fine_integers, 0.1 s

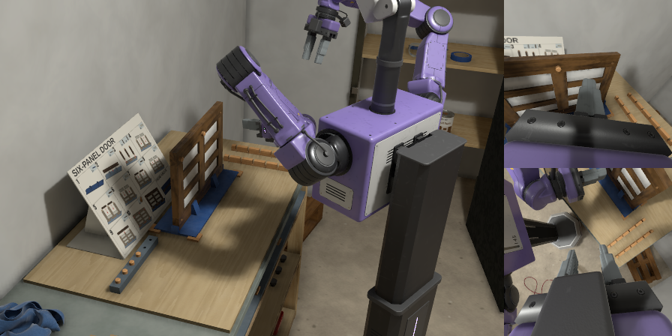R 401 -122 1345, 0 34 -94, 100 0 0, 40. L 470 86 1156, 97 14 -22, 13 -99 -8, 0. Base. Camera -711 1220 1924, 62 -61 -49, -69 -72 3
40089,-12222,134500,-20318,-20350,-3623,3993,46985,8597,115649,-23439,-777,-18711,0,0,0,0

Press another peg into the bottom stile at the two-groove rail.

40097,-12213,134498,-20327,-20355,-3624,3992,46360,14825,118629,-22682,-2179,-16005,3000,-1,0,-5
